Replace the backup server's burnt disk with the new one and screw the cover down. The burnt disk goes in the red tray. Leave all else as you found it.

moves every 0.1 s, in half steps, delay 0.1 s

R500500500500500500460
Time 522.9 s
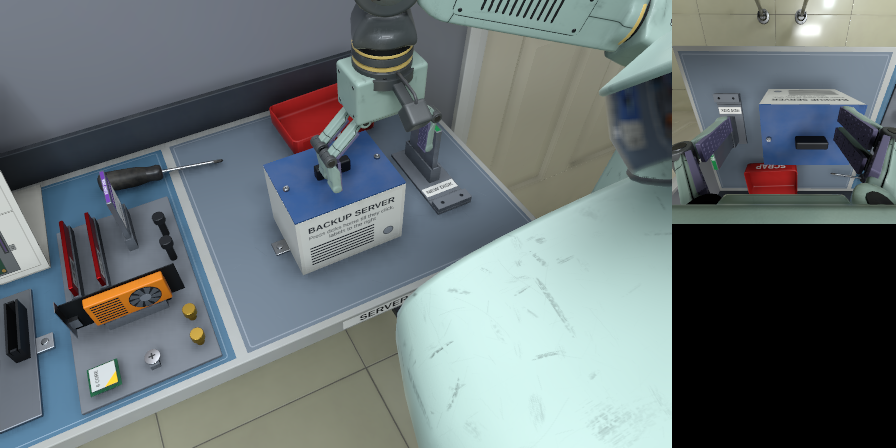C550 R510612371500600500409500458120e596578367

R501498509500520500460
R503496522500550500460
R503492534500576500460e503484486
R504492538500588500460e498498501
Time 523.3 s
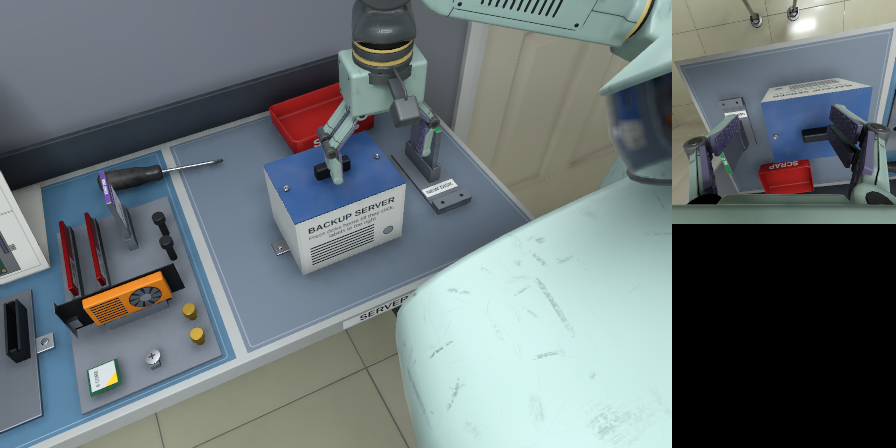C550 R510611375500600500400500495093e596575365

R506492542500592500460e497498502
R505492540500590500460e497500502
R503490537500590500460e495500503
R503492537500590500460e493500504
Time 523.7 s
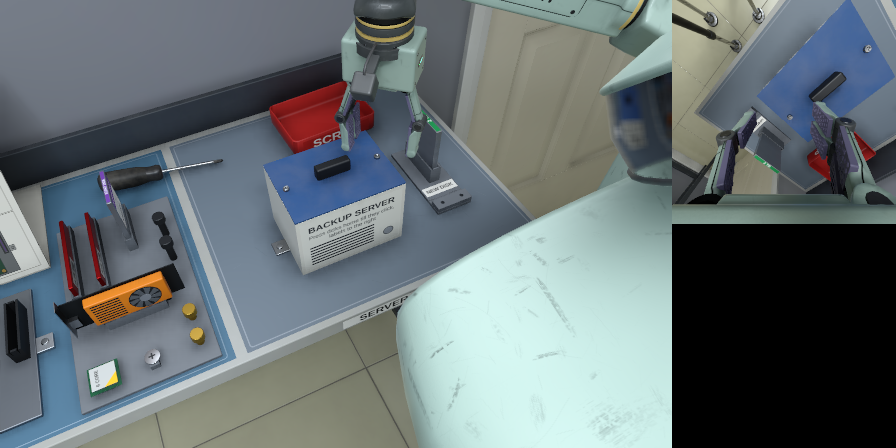C550 R511609384500600499417500556056e596575365

R503494527502566499460e496492498
R502498513502534499466
hold
R500500500
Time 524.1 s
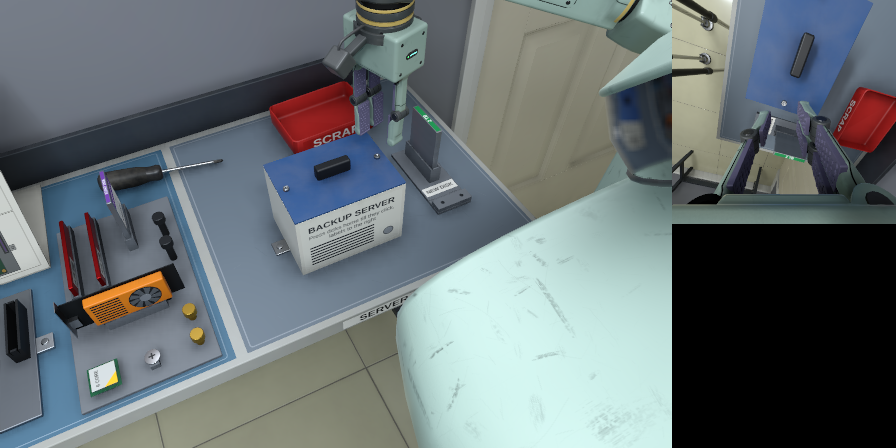C550 R511609386500600500432500573025e595574365

hold
hold
R501510497500520500500e506506501
R502528496501554502500e510512501
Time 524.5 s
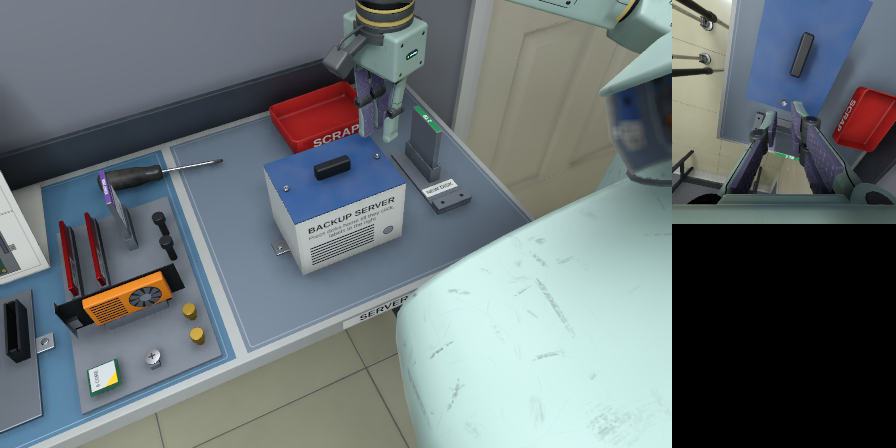C550 R511609386500600500435500576018e595574365

R502538496500572500500e512500490
R502536496500570500500e510494486
R499528496500558500500e508504497
R501520497500544500500e505512504
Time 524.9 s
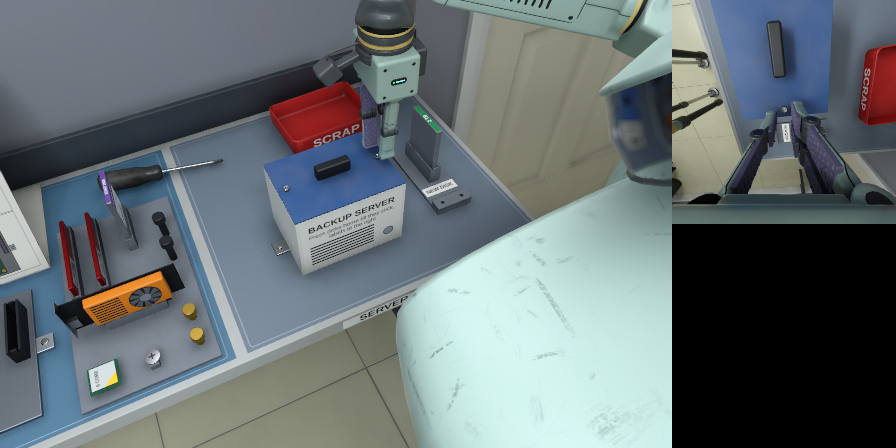C550 R512617385500600500477500597018e597575364

R500514500500528500500
hold
hold
R500502500500500500482
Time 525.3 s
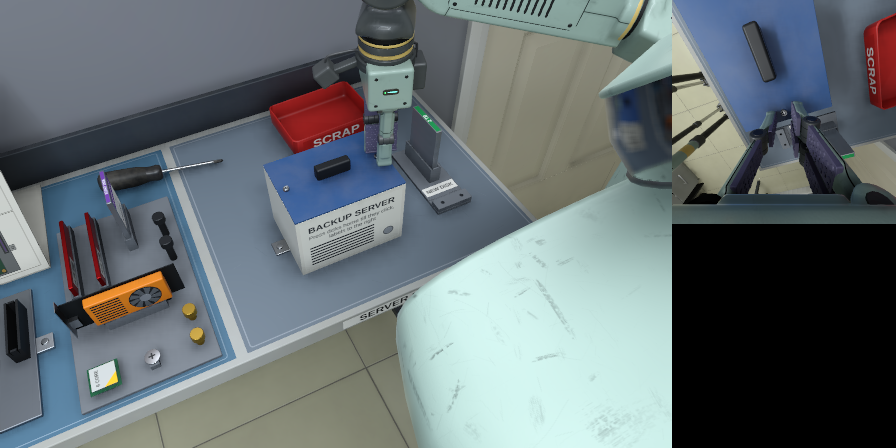C550 R512618385500600500489500599018e597575364

hold
R499504498
hold
R498502501498492501500
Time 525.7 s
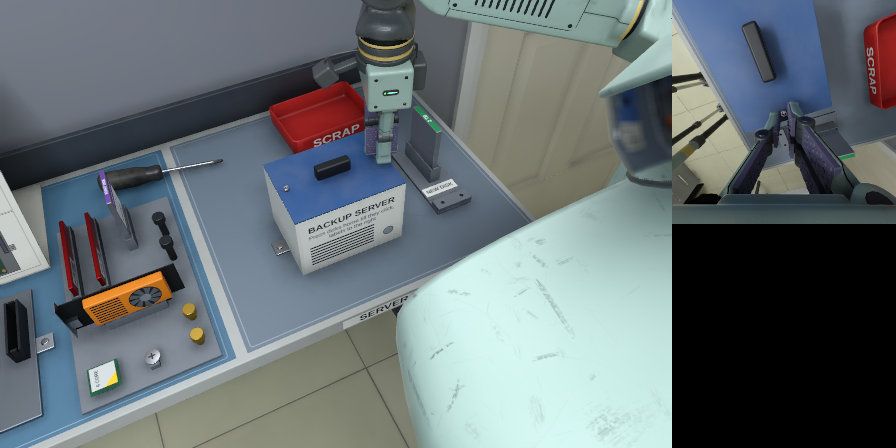C550 R512618385500600500489500599008e598575364

R498502501498450501500
R498502504500404500500
R496502505500376500500e486568552
R493502504500370500500e486548538
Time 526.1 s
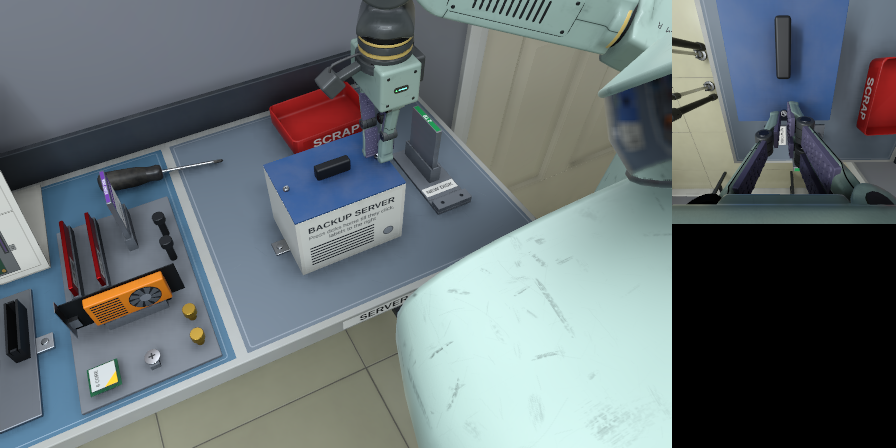C550 R511618386500600500440500580008e596584371

R492502503498368501500e490522518
R494502502498378501500e492510510
R496502501500420500500
R497502499500466500500
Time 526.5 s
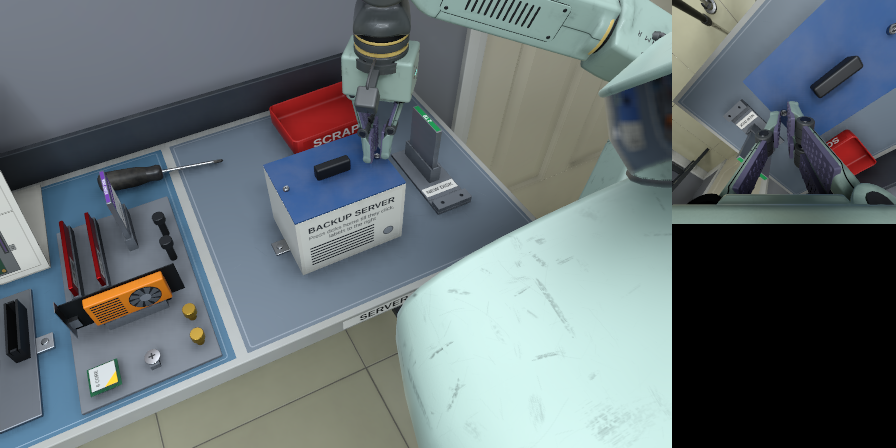C550 R510618387500600500401500515008e594588374

R499502498
hold
R499502498500498500500e502494496
R499502498500484500500e506480487
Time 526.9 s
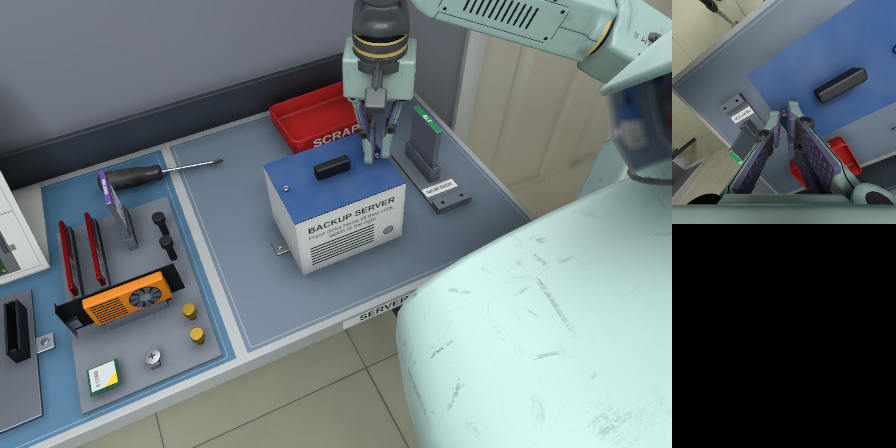C550 R510618387500600500401500510008e594588374

R497502499500462500500e502486492
R496502498500424500500e499496498
R493502497500392500500e493506507
R494502494499378498500e494502506
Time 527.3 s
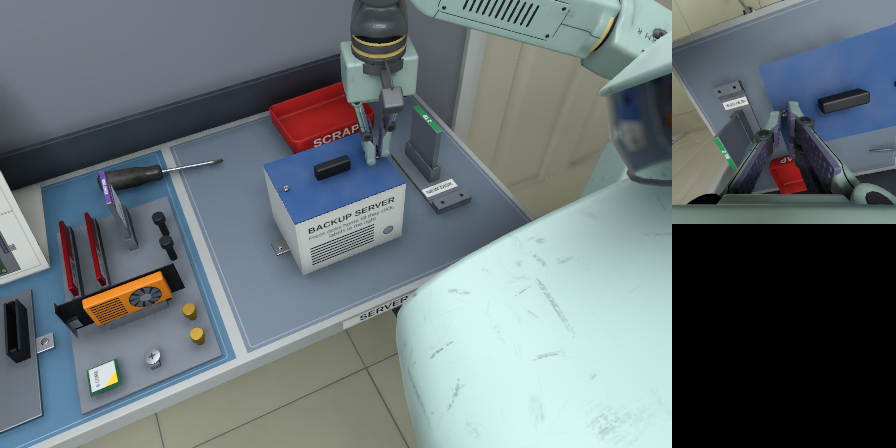C550 R509618386500600500410500455008e594586373

R494502494499372498500e495498503
R496502493499370498500e498496501
R497502492498370501500e496506505
R499502491498372501500e498506504
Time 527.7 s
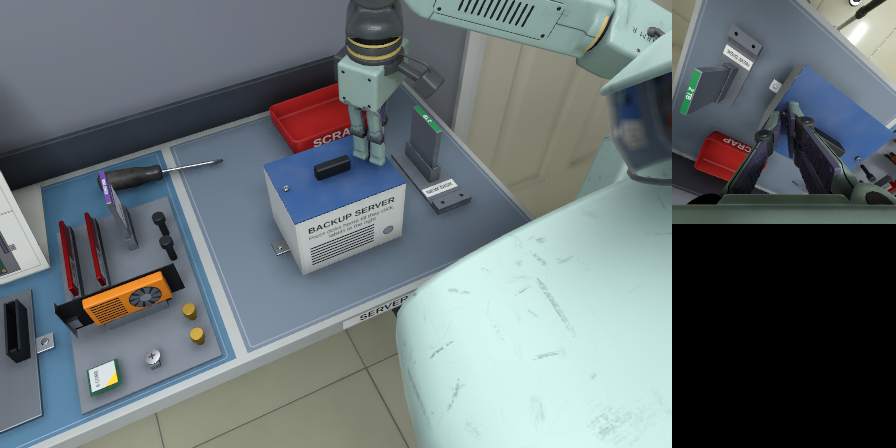C550 R508618385500600500468500405008e593586374

R502502492500370500500e500502500
R502502492500372500500e502502499
R503500493499372498500e502496496
R506500494499370498500e503506501
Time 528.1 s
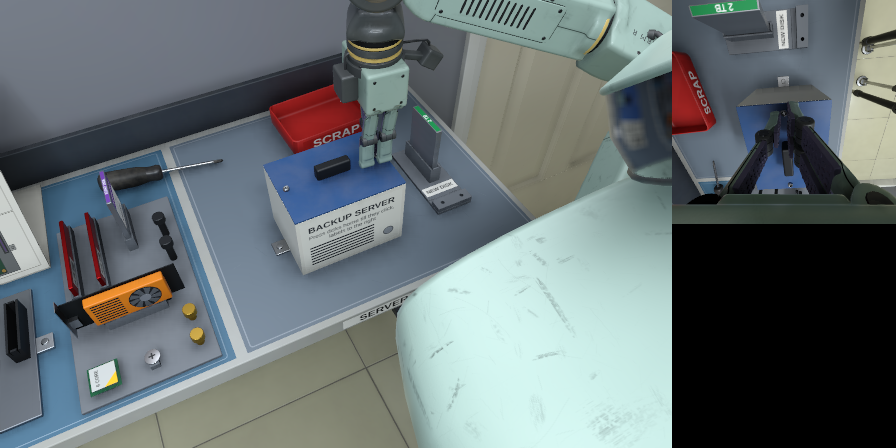C550 R509618384500600500565500424008e593586374

R507500496500374500500e503508501
R508500497500374500500e505502497
R506500498500374500500e507500496
R507500500500372500500e505502497
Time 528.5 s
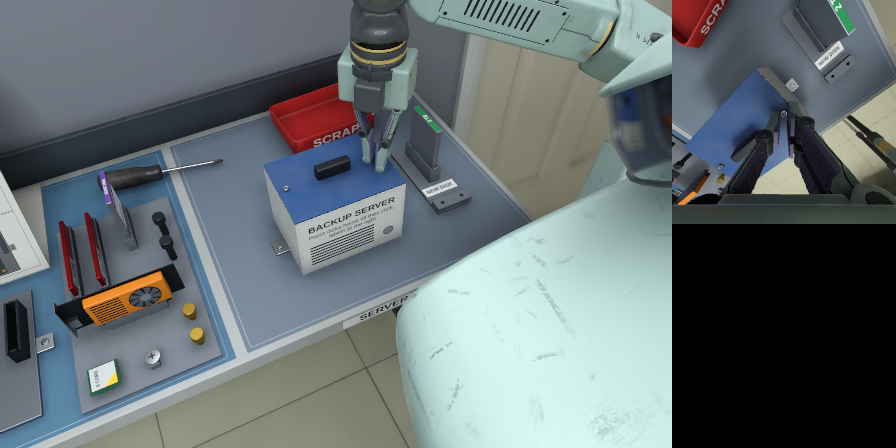C550 R510618383500600500600500503008e594587374

R507500503500374500500e504510502
R507500503500374500500e504508502
R505500504500372500500e503504501
R503500505500372500500e498516508
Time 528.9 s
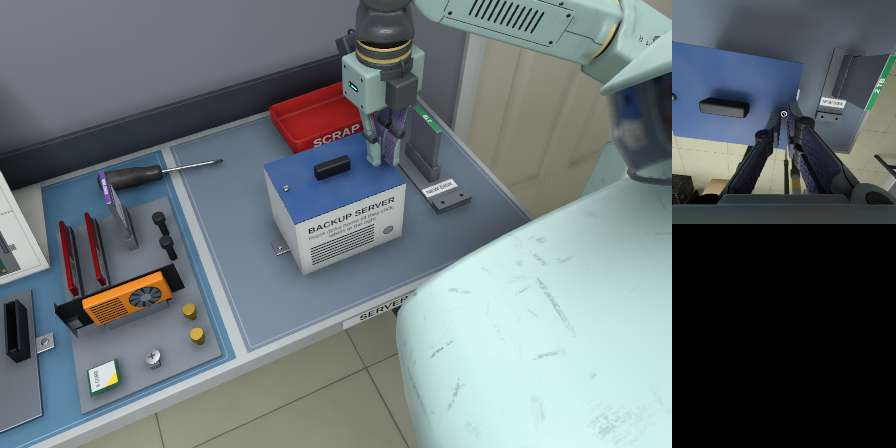C550 R511618384500600500560500580008e595589374

R502500506500382500500e489540524
R501500504501424502500
R500500500501470502500
R500500500500494500500
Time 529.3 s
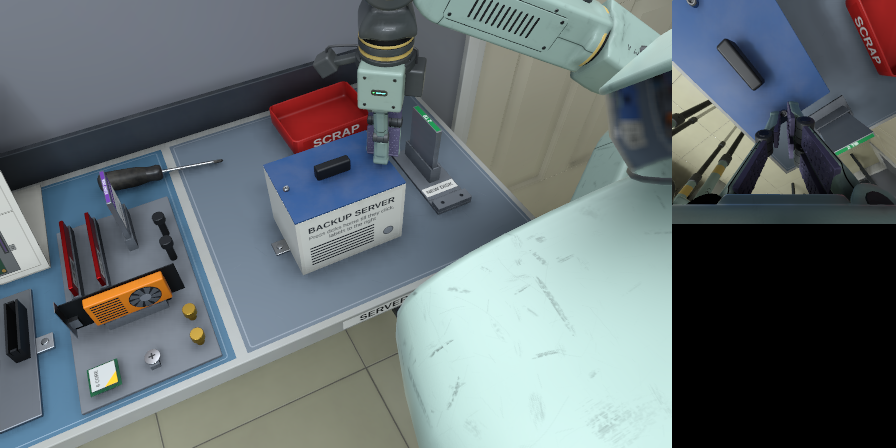C550 R512618385500600500519500598008e594595377

hold
hold
R499498498500520500510e510470482
R498498497500544500500
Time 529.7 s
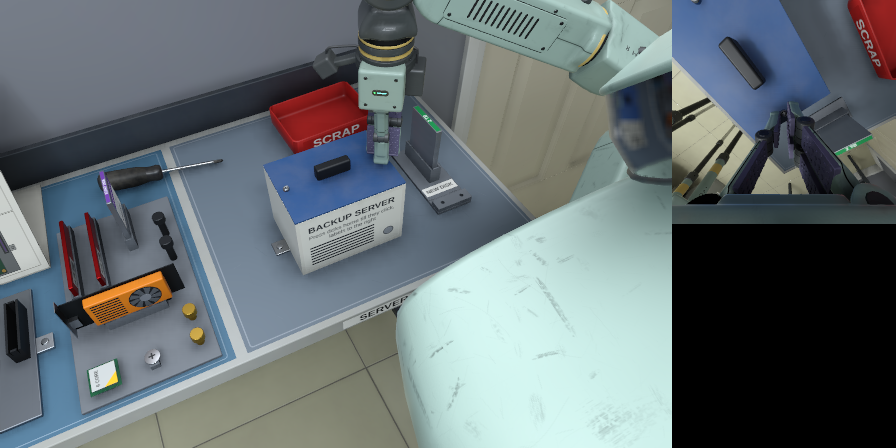C550 R512618384500600500522500598008e594593376

R497498495500578500500e516444466
R497498495500602500500e514438460
R497500495500618500500e513428451
R495500496500626500500
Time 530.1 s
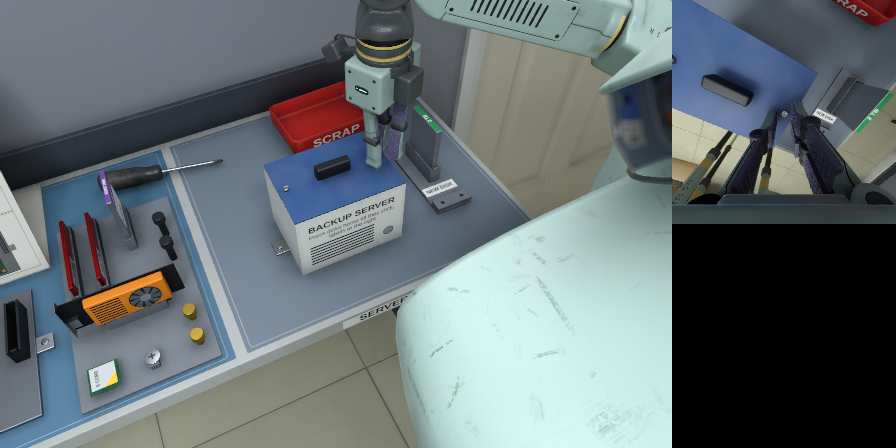C550 R511618383500600500584500554018e597580368

R494500499500626500500e500470481
R494498499500626500500e497498502
R493500500501626502500e494506509
R492500503500628500500e494502506
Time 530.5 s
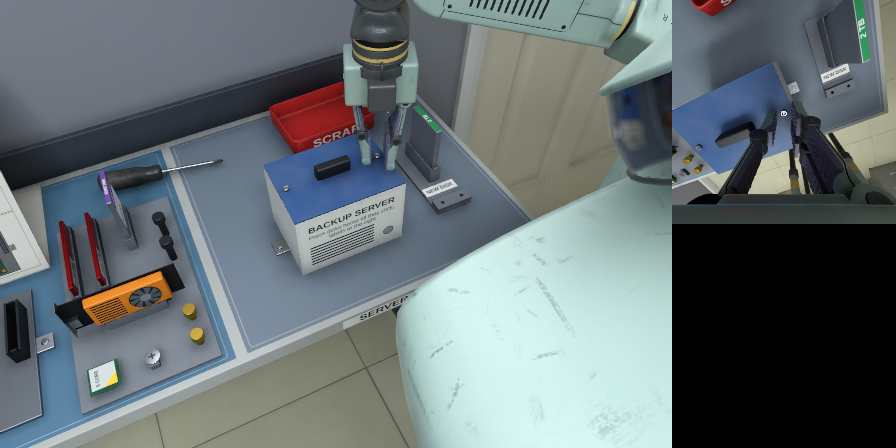C550 R510618383500600500598500479018e596577366

R493500504500626500500e493510512
R496500505500628500500e493500504
R496500505500626500500e496504508
R499500506500628500500e496506508
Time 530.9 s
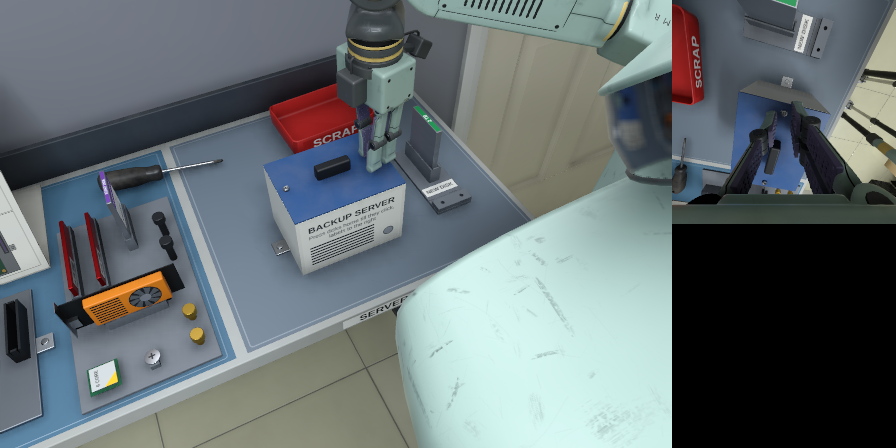C550 R508618384500600500535500406018e595577368

R497500507500628500500e496504505
R500500507500628500500e497498499
R502500506500628500500e500500500
R504500507500626500500e502506503
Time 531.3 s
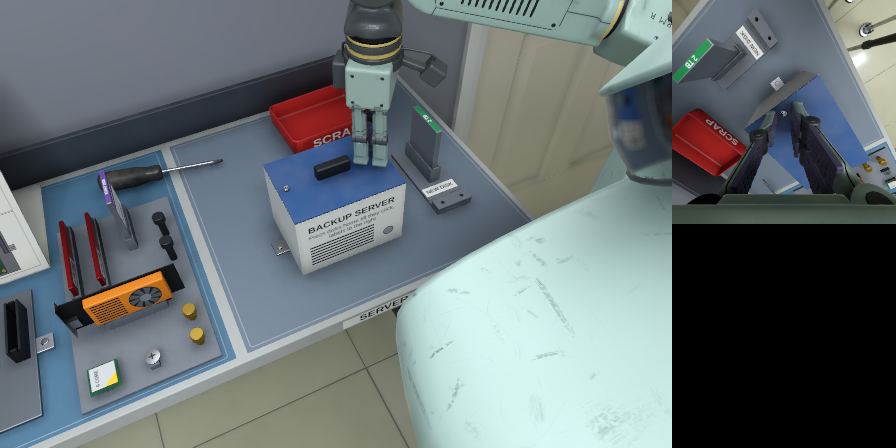C550 R508618385500600500458500409018e595578368

R506500506500628500500e504498495
R505500504500628500500e504496492
R506500501500630500500e504500495
R506500501500630500500e505502497
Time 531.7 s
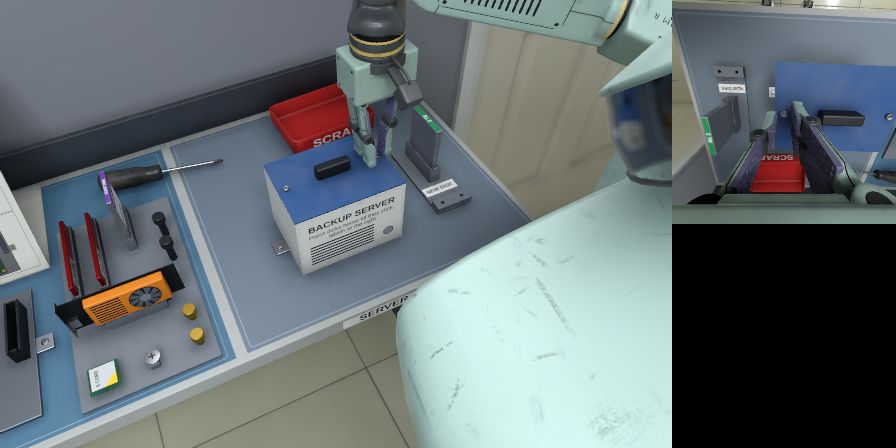C550 R509618386500600500403500476018e595578367

R507500500500630500500e507500496
R508500497500626500500e508492490
R507502496500626500500e508494490
R505502497500630500500e506494491
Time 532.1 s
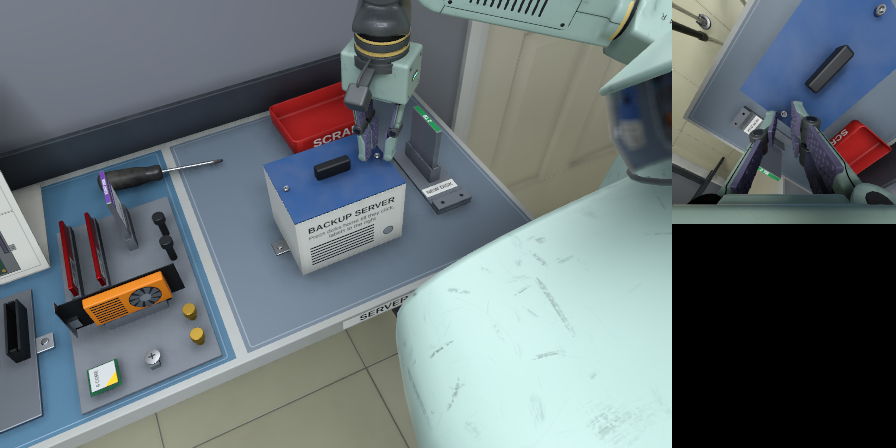C550 R511618386500600500421500562018e597577366

R504502495500626500500e505484482
R501500494500620500500e505486485
R501500494500578500500e504498495
hold
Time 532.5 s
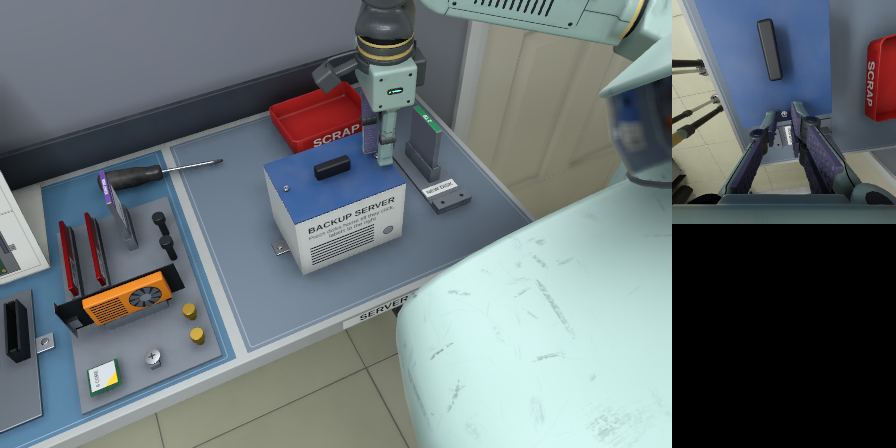C550 R511618385500600500487500599018e597575364

R501500502500504500500
R500500500500500500500
hold
R500500500500496500482
R501502502500480500500
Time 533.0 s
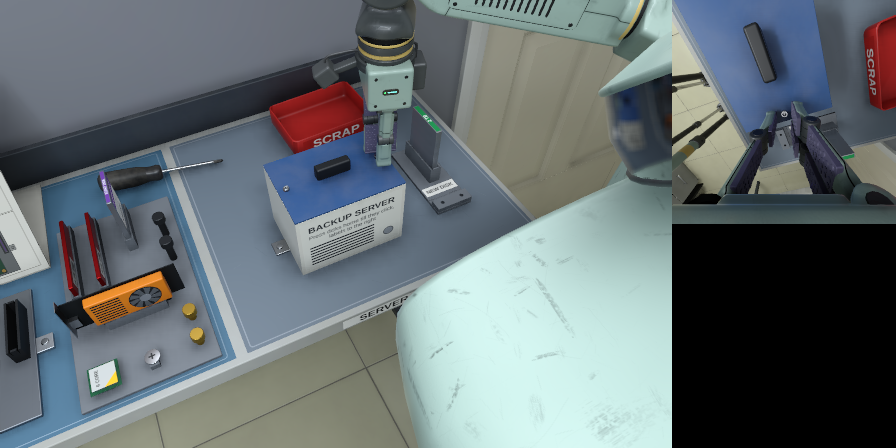C550 R512618385500600500487500599017e598575364

R499502503500460500500
R498502504500436500500
R497500502500416500500
R495500503500396500500e487556542
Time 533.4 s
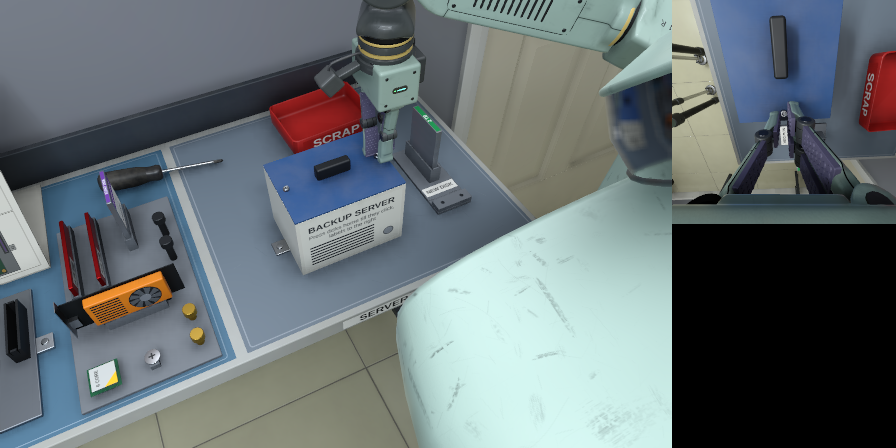C550 R511618386500600500450500586008e597582369

R495500503498380501500e488538529
R492500503498372501500e490508511
R493500500500372500500e493504507
R492500498500374500500e490500507
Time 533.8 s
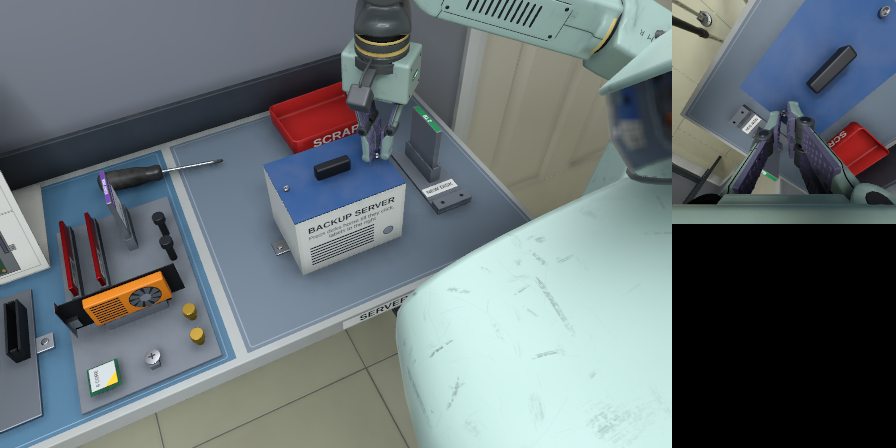C550 R510618387500600500400500508008e595587373

R493500497500372500500e493500504
R492500496500370500500e496494501
R494500494500370500500e499494498
R496500493499372498500e495500503
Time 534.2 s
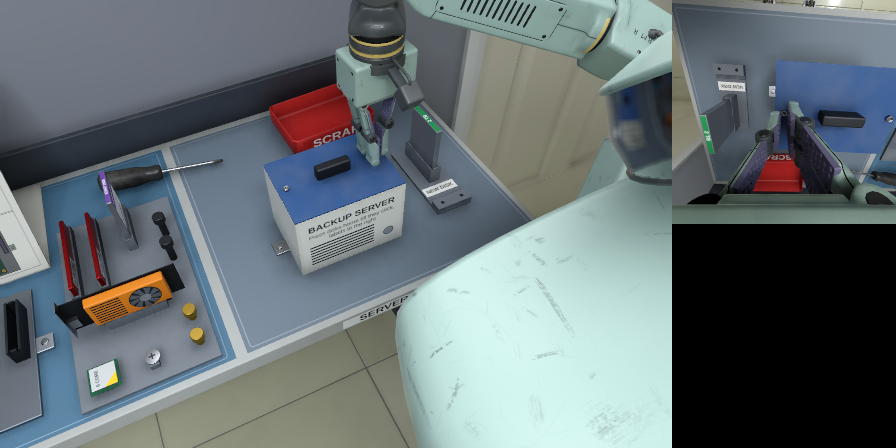C550 R509618386500600500433500426008e593586374

R497500492499374498500e495500503
R497500492499372498500e497494499
R500500493500372500500e502496496
R502500492500372500500e503500498
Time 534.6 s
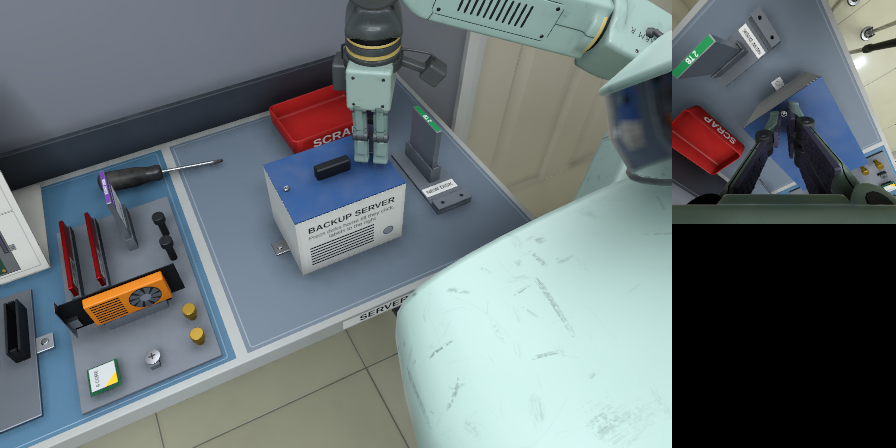C550 R508618385500600500504500400008e593586374

R503502493500370500500e502510503
R506502494500370500500e503506501
R506502494500372500500e506498494
R507502496500374500500e505502497
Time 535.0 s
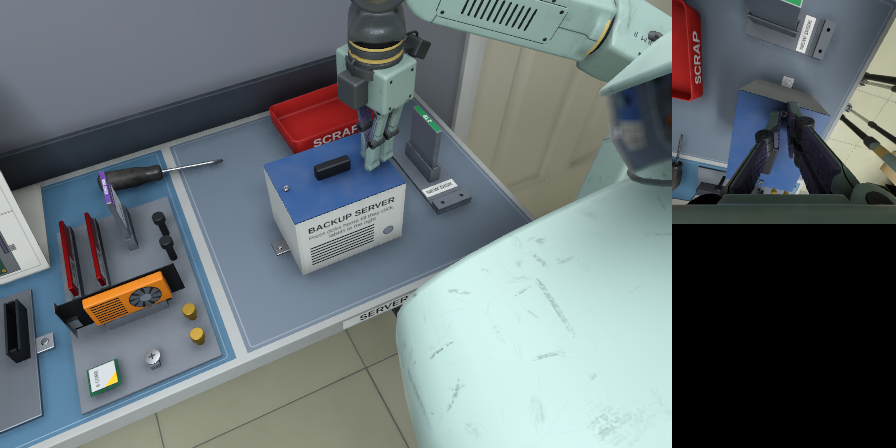C550 R509618383500600500581500441007e594587374

R506502498500370500500e502512503
R507502500500370500500e502512503
R508502502500372500500e505502497
R507502503500374500500e507496493
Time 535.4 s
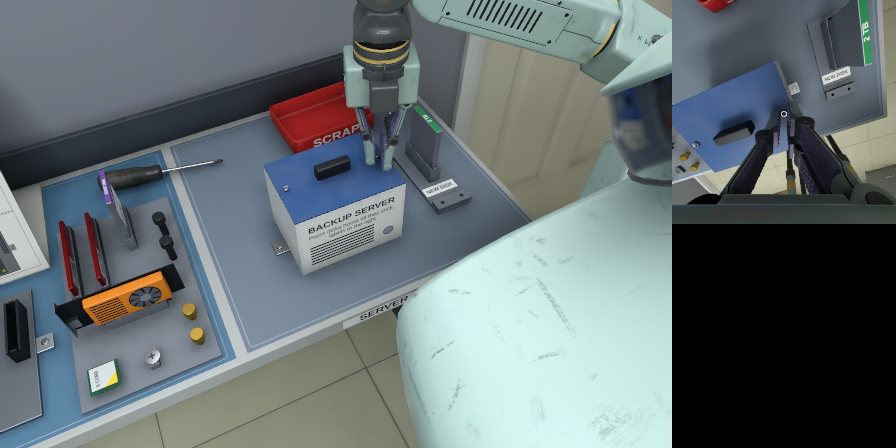C550 R511618383500600500593500538007e595588374

R505502504500374500500e501512504
R503502505500372500500e498516508
R503502505500380500500e494528516
R501502504500424500500
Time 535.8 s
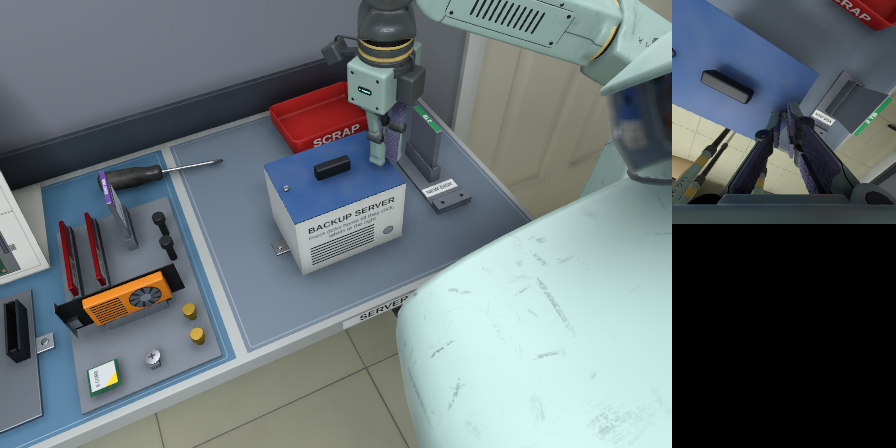C550 R512618384500600500533500595008e595591375

R498502501500468500500
hold
hold
R499500498500520500510
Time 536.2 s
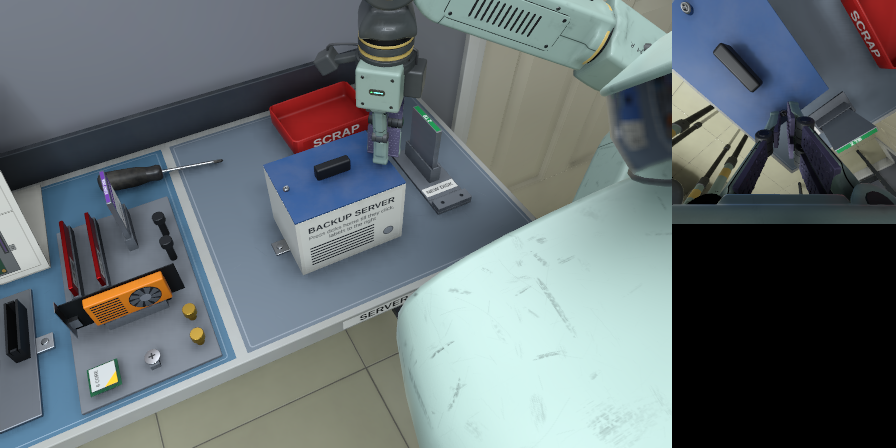C550 R512618384500600500528500596008e594593376

R498500497500542500500e509476485
R498500497500568500500
R498500497500586500500e514448467
R495500496501606502500e513438458
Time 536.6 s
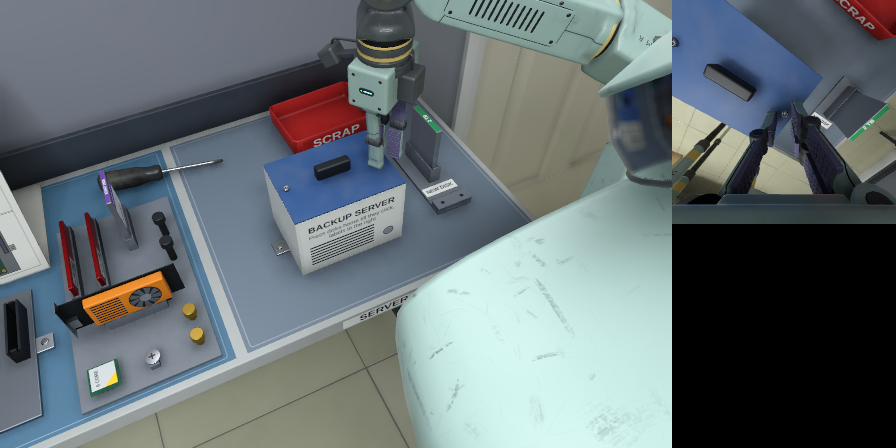C550 R511618384500600500564500577018e596586372

R494500494500620500500e509428451
R493500497500624500500e501452468
R493500500500628500500e496482491
R494500502501626502500e496502505
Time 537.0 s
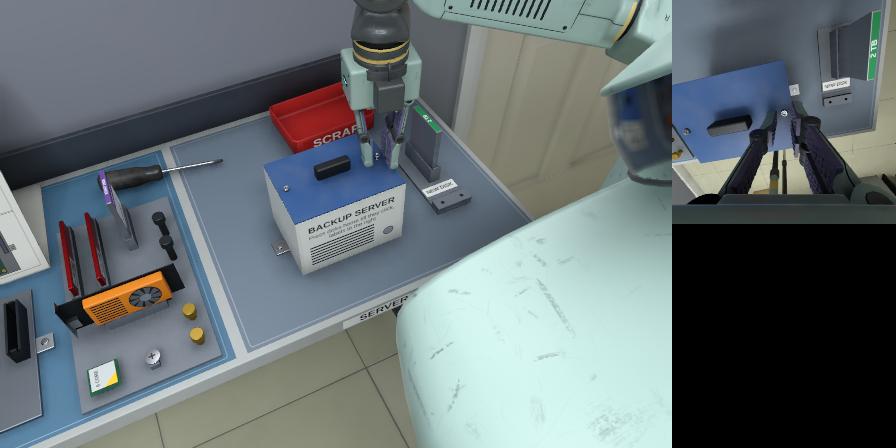C550 R510618383500600500600500502018e596576366

R494500502500630500500e496504508
R493500504500626500500e493508512
R493500504500626500500e493510512
R496500505500628500500e494508509
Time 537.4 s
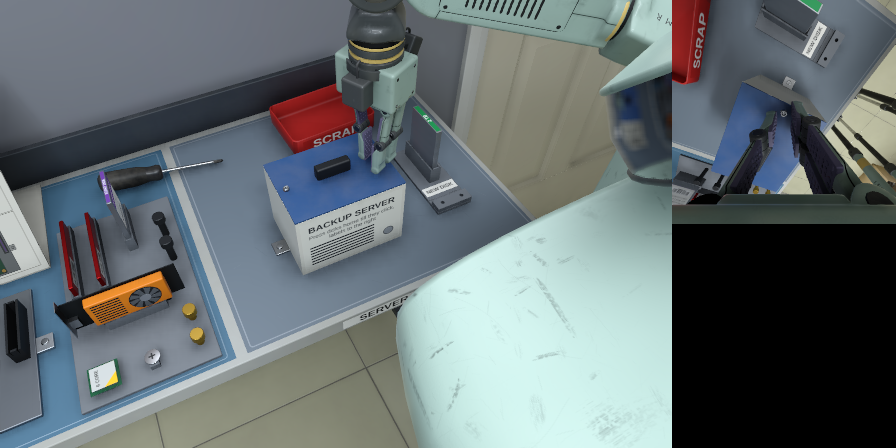C550 R509618384500600500563500423018e595577368

R499500506500628500500e496502505
R500500507500630500500e498502504
R500500507500630500500e498500501
R502500506500628500500e500500500
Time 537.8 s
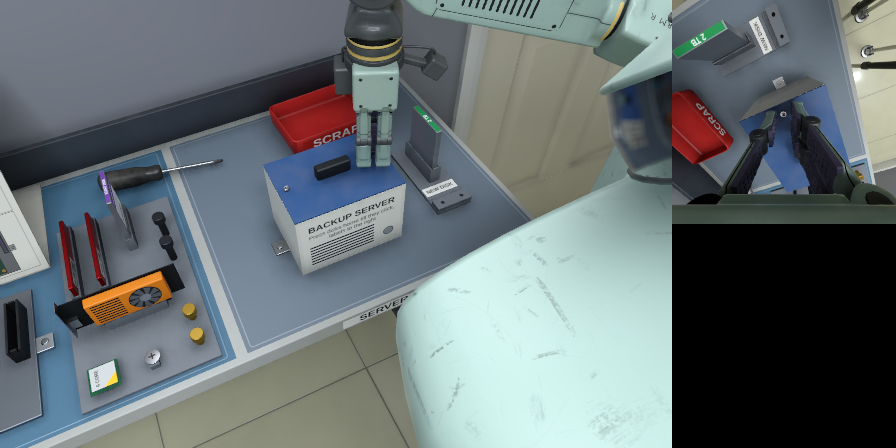C550 R508618385500600500478500403018e595578368

R503500508500626500500e500502500
R504500507500626500500e503494493
R505500504500628500500e504496492
R506500501500626500500e505500497
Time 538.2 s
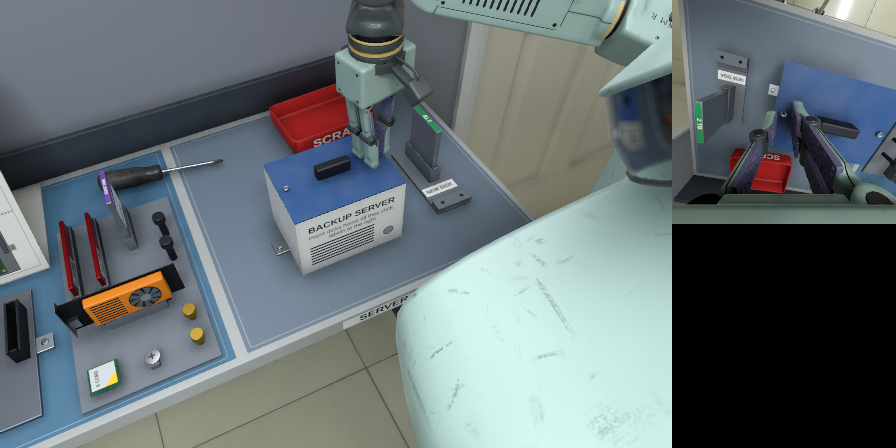C550 R509618386500600500410500457018e595577367

R507500500500626500500e506508501
R507500500500626500500e507502496
R509500499500628500500e508492487
R507502496500628500500e507490488
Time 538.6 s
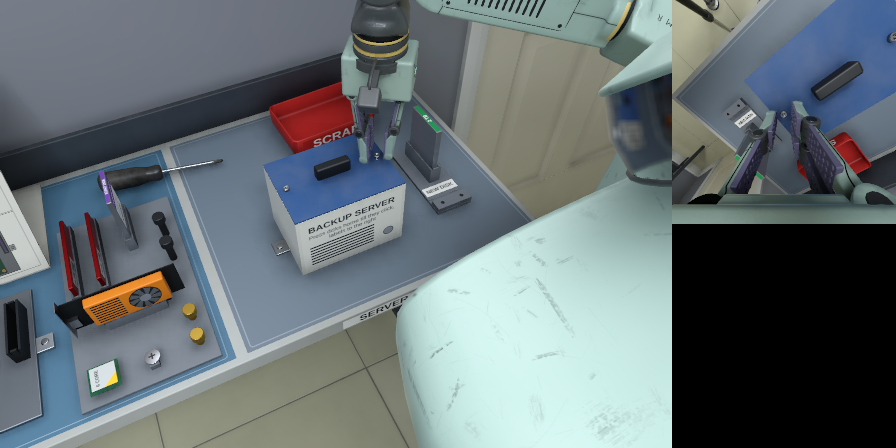C550 R511618386500600500410500544018e596577366

R504502495500626500500e506494491
R504502495500628500500e506488487
R501502494500618500500e505492489
R499502496500576500500
